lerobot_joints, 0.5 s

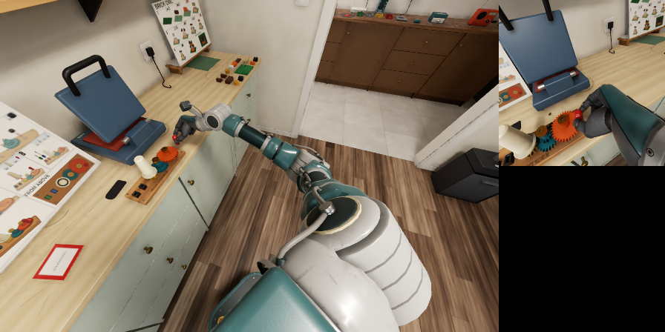R joints 34 41 -27 90 59 -47 49, 666 -169 96, 20 70 -68, 96 -26 1, 5, tips 16 34 124, 16 62 125, 6 45 63, -11 43 56, -22 41 51. Torso joints 680. Base. Camera 109 -54 573, 45 -40 -80, -66 -75 0
{"j1.pos": 34.0, "j2.pos": 40.8, "j3.pos": -27.0, "j4.pos": 89.5, "j5.pos": 58.8, "j6.pos": -47.4, "j7.pos": 49.2, "grip.pos": 5, "thumb_x.pos": 15.9, "thumb_y.pos": 33.7, "thumb_z.pos": 124.4, "index_x.pos": 15.7, "index_y.pos": 61.9, "index_z.pos": 125.3, "middle_x.pos": 6.2, "middle_y.pos": 45.2, "middle_z.pos": 63.1, "ring_x.pos": -10.6, "ring_y.pos": 42.6, "ring_z.pos": 55.7, "little_x.pos": -21.9, "little_y.pos": 41.4, "little_z.pos": 50.8, "t1.pos": 679.7, "forward.pos": 0.0, "left.pos": 0.0, "turn_left.pos": 0.0}

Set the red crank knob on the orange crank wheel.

{"j1.pos": 34.2, "j2.pos": 37.6, "j3.pos": -28.5, "j4.pos": 88.2, "j5.pos": 55.3, "j6.pos": -46.5, "j7.pos": 50.9, "grip.pos": 0, "thumb_x.pos": 17.2, "thumb_y.pos": 48.6, "thumb_z.pos": 119.5, "index_x.pos": 17.4, "index_y.pos": 48.5, "index_z.pos": 121.3, "middle_x.pos": 6.1, "middle_y.pos": 44.9, "middle_z.pos": 63.3, "ring_x.pos": -10.8, "ring_y.pos": 42.8, "ring_z.pos": 55.4, "little_x.pos": -21.3, "little_y.pos": 40.9, "little_z.pos": 51.2, "t1.pos": 679.7, "forward.pos": -0.1, "left.pos": 0.1, "turn_left.pos": 0.0}
